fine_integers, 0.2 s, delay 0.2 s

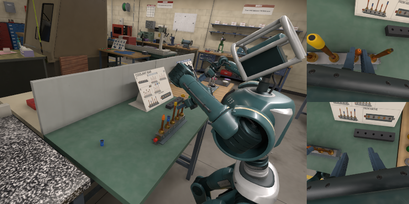R 399 -404 265, 58 21 -79, 35 -94 1, 50. L 406 -139 138, 71 -13 -69, -18 -98 0, 16. Base. Camera 75 765 586, 46 -78 -42, -83 -54 10
39931,-40408,26464,-28283,-5172,-9729,4975,40602,-13893,13836,28209,-2541,11983,1574,0,0,0

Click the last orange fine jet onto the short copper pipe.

39965,-40414,26432,-28283,-5173,-9721,4975,40575,-13906,12016,28264,-2572,11890,0,-12,-11,-2
